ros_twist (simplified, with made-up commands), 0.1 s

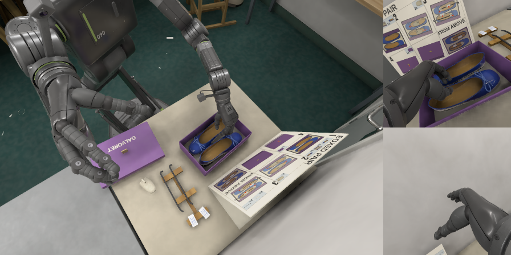R 542 -311 608, 90 31 -29, 40 -87 29, 96, tips 15 -12 123, 21 106 124, 4 106 125, -13 107 122, -28 104 102. L 575 23 73, -4 -25 -97, -96 27 -2, 15, tips 14 -32 124, 23 -63 126, 5 -63 125, -10 -42 59, -22 -41 53. Base. Camera 688 -354 902, -24 35 -91, 81 59 1

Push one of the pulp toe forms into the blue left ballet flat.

right_twist: {linear: {x: 0.000, y: 0.000, z: 0.000}, angular: {x: 0.00, y: 0.00, z: 0.00}}
right_gripper: {position: 0.096}
right_thumb: {thumb_x: 0.000, thumb_y: 0.000, thumb_z: 0.000}
right_index: {index_x: 0.000, index_y: 0.000, index_z: 0.000}
right_middle: {middle_x: 0.000, middle_y: 0.000, middle_z: 0.000}
right_ring: {ring_x: 0.000, ring_y: 0.000, ring_z: 0.000}
right_little: {little_x: 0.000, little_y: 0.000, little_z: 0.000}
left_twist: {linear: {x: 0.002, y: 0.000, z: 0.154}, angular: {x: 0.00, y: 0.00, z: 0.00}}
left_gripper: {position: 0.018}
left_thumb: {thumb_x: 0.000, thumb_y: 0.000, thumb_z: 0.000}
left_index: {index_x: 0.000, index_y: 0.000, index_z: 0.000}
left_middle: {middle_x: 0.000, middle_y: 0.021, middle_z: -0.005}
left_ring: {ring_x: 0.000, ring_y: -0.010, ring_z: -0.010}
left_little: {little_x: -0.011, little_y: -0.003, little_z: -0.013}
cmd_vel: {linear: {x: 0.000, y: 0.000}, angular: {z: 0.00}}
